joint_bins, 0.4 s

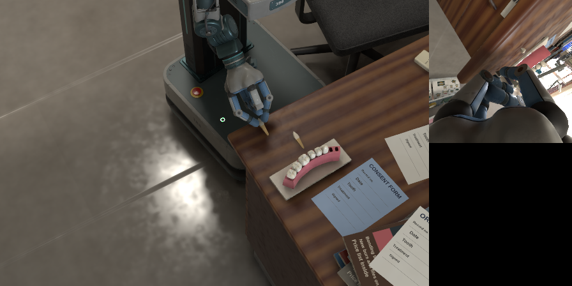R joints 120 -87 47 137 -29 -50 -38, 392 -274 42, 77 -13 -62, 61 -10 78, 0, tips 0 22 128, 11 0 158, 0 -18 95, -14 0 158. Torso joints 570. Base. Camera 1132 -944 1737, -39 27 -88, 62 78 -3

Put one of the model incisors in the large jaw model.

127 128 125 130 129 129 129 0 128 128 128 128 128 128 128 128 128 128 128 128 128 128 128 128
